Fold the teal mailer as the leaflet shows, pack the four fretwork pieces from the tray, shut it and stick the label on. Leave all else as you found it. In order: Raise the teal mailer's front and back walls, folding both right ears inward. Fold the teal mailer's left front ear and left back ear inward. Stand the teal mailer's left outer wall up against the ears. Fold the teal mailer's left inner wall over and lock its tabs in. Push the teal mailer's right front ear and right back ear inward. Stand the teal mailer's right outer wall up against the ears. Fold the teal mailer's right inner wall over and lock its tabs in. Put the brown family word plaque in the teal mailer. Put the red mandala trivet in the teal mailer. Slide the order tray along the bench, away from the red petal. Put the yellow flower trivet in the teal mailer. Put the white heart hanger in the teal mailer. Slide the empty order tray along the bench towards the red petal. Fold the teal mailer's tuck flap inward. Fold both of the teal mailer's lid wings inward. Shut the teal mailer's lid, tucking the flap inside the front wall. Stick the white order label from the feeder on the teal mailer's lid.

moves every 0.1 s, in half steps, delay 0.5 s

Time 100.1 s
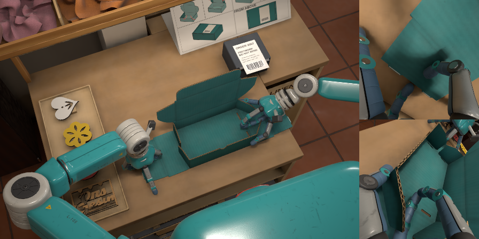C563 R538783391420552469464500593126t500438622i506500622m500583618r497500623e645734379 L465792362505600502593495537027t500518609i596500609m500478610r404500608e412716314

Lt500501501m500505499r501500501
Lt500497498i498500502m500509496r502500502
L509510499i496500504r504500503
L508502501m500509497r505500504
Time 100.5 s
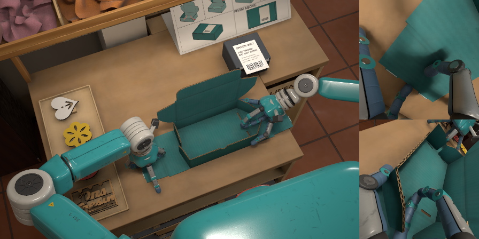C563 R539783391420552469464500593126t500438622i506500622m500584617r497500623e645734379 L467791363504600502593495538034t500521611i596500609m500474612r404500608e413716316

L510492501501502496500
L510488501503502491500
L508486501505500487500r502500502
L506484500507500486500t500499500i499500501m500510496r503500502
